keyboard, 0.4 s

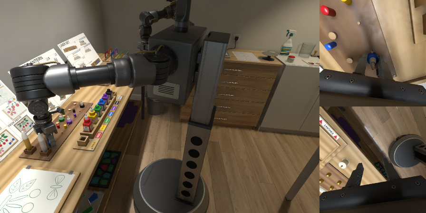R -88 494 1443, 0 100 0, 86 0 -51, 50. L -477 654 674, 0 100 0, 74 0 -67, 27. Base. Camera 668, 3 54 84, 100 -5 0

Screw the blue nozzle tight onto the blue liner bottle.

L> d6 r29 w9 q3 x12
